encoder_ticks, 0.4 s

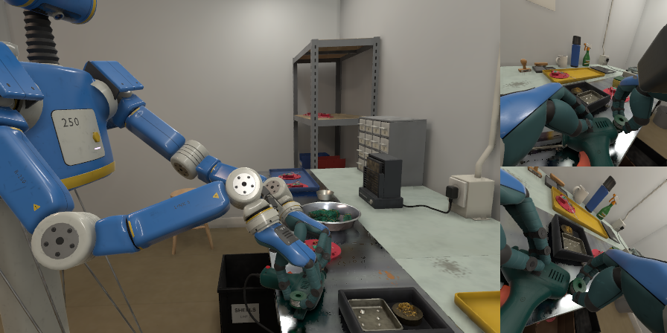R joints 32 12 -14 80 -11 -83 51, 670 -204 228, 2 -4 -100, 85 -53 4, 22, tips 13 29 123, 24 66 125, 8 65 124. L joints 49 6 -34 44 81 -31 5, 695 -118 241, -10 -76 -64, -98 19 -8, 0, tips 15 -41 124, 21 -51 125, 5 -48 124. Torso joints 591. Base. Camera 679 -736 582, -16 97 -20, 99 16 -4
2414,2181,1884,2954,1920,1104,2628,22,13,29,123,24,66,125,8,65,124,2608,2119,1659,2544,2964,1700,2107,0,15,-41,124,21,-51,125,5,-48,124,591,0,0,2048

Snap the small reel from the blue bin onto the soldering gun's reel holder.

2417,2182,1888,2963,1928,1085,2617,7,21,70,103,21,43,117,6,45,115,2609,2116,1660,2532,2968,1699,2098,0,16,-45,123,21,-48,124,4,-49,124,590,0,0,2048
